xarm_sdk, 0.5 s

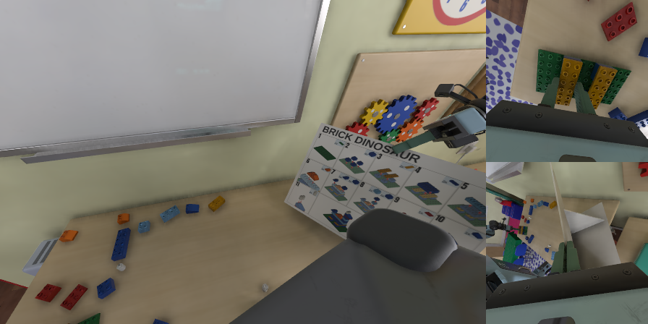R 288 -553 320, 43 59 -68, 32 -81 -49, 3. L 367 380 44, -1 -1 -100, -4 -100 1, 31. Base. Camera 178 -40 564, 67 -36 -65, -47 -88 0
right.set_servo_cartesian([288.4, -553.2, 320.1, -144.1, -32.5, 0.5])
right.set_gripper_position(21)
left.set_servo_cartesian([366.6, 380.4, 43.7, 179.5, 0.3, -2.5])
left.set_gripper_position(238)
base.move(0.0, 0.0, 0.0)

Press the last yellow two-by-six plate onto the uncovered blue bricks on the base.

right.set_servo_cartesian([288.1, -553.4, 320.5, -143.7, -32.4, 0.3])
right.set_gripper_position(0)
left.set_servo_cartesian([366.7, 380.3, 31.4, 179.4, 0.4, -2.5])
left.set_gripper_position(1)
base.move(0.0, 0.1, 0.0)
